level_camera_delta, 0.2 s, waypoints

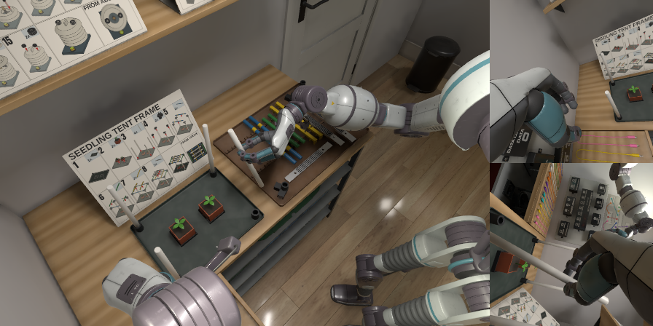R -9 758 564, -93 35 -7, 3 -12 -99, 9, tips 21 42 152, 34 72 154, 7 72 154. L -159 568 114, 0 100 0, 92 0 -40, 36, tips 21 -30 153, 34 -86 155, 9 -86 154. Base. Camera 1003, -1 82 57, 100 1 0

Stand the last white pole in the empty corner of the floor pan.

R510493471502489516491t504535485i496481492m500482491 L500500500500500500499t500500500i500500499m500500500 B500500500
